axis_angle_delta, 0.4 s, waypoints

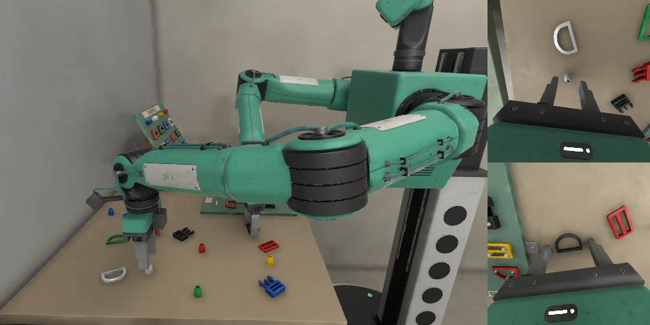R 470 120 13, 0 0 -100, -21 98 0, 71. L 701 307 41, 0 0 -100, 0 -100 0, 39. Base. Camera 493 850 453, 0 -95 -33, -100 -1 2

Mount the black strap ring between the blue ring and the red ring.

right position: 0.0 0.0 0.0; gripper: 2.1
left position: 0.0 0.0 0.0
base: 0.0 0.0 0.0
